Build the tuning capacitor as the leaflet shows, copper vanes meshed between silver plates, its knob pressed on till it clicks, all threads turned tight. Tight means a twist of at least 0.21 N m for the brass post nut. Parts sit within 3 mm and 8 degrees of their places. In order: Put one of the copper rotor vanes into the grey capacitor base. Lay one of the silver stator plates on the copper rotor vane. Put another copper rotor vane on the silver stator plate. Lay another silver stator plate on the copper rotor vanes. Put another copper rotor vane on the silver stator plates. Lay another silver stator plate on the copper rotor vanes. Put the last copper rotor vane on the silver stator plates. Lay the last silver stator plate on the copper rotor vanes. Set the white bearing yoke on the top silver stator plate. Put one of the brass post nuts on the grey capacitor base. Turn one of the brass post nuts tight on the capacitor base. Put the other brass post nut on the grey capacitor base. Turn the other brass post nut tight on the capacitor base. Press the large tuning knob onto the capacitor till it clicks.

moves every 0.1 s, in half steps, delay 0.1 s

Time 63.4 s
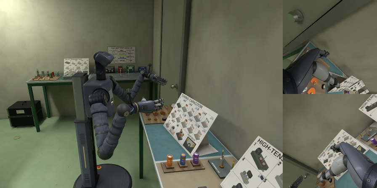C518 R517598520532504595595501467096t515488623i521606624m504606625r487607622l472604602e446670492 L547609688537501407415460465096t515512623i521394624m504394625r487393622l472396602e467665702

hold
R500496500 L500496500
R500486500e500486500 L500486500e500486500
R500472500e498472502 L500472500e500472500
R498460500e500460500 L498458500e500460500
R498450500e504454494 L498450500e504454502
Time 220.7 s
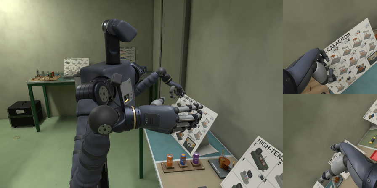C518 R528550379562504579579501438096t515488623i521606624m504606625r487607622l472604602e452622375 L563615572506598479401503488015t517474606i517432608m507457574r490460566l479461559e473617593

L451520597515470502500
L452520598515470502500
L451520597515470502500
L451520597516470501500
L451520597516470501500
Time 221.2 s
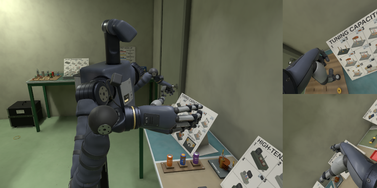C518 R528550379562504579579501438096t515488623i521606624m504606625r487607622l472604602e452622375 L549620599506600494407504462015t517474606i517432608m507457574r490460566l479461559e457617586

L451518597514472500500
L452518595515472498500
L452520595515470495500
L452522595512470496500
L452526595510470495500
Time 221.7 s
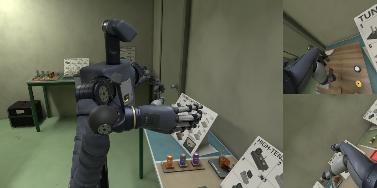C518 R528550379562504579579501438096t515488623i521606624m504606625r487607622l472604602e452622375 L536625625508599509421512440015t517474606i517432608m507457574r490460566l479461559e449618578

L453532593509468494500
L454536592504464493500
L454542587497464493500
L458548582493464493500e512502507
L463552574490464494500e516500512
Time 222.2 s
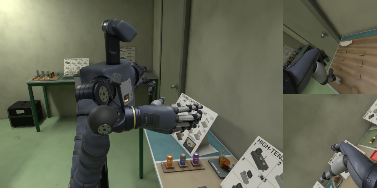C518 R528550378562504579579501438096t515488623i521606624m504606625r487607622l472604602e452622375 L522634651509598516444518419015t517474606i517432608m507457574r490460566l479461559e450622574

L466552566487464494500
L469552561484464495500
L471554560483466497500
L471554560482466498500
L471556557482466498500
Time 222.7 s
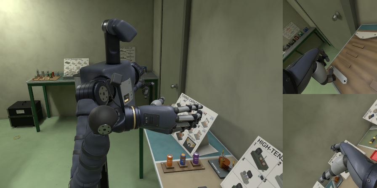C518 R528550378562504579579501438096t515488623i521606624m504606625r487607622l472604602e452622375 L512649669510599505475508404015t517474606i517432608m507457574r490460566l479461559e457622579

L471558553484468499500
L475558548487472501500
L484554533492482502500
L492550516494490501500
L496532507
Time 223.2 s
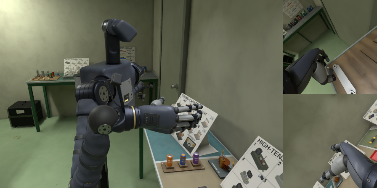C518 R528550379562504579579501438096t515488623i521606624m504606625r487607622l472604602e452622375 L505664681511599494500494400015t517474606i517432608m507457574r490460566l479461559e467621587

L499514502
hold
hold
hold
hold
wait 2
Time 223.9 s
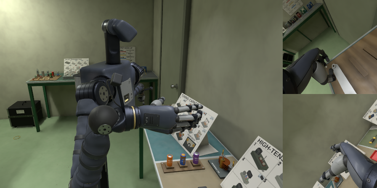C518 R528550379562504579579501438096t515488623i521606624m504606625r487607622l472604602e452622375 L505669682510599493502493400015t517474606i517432608m507457574r490460566l479461559e468621587

L501500498
hold
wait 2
L503512499
L507522500
L507526500500502500500
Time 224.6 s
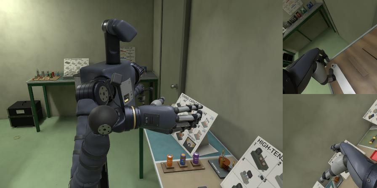C518 R527550378562504579579501438096t515488623i521606624m504606625r487607622l472604602e452622375 L505671682510599493502493400015t517474606i517432608m507457574r490460566l479461559e468621587

L504526500
L501522498
L500514500
L500508500
hold
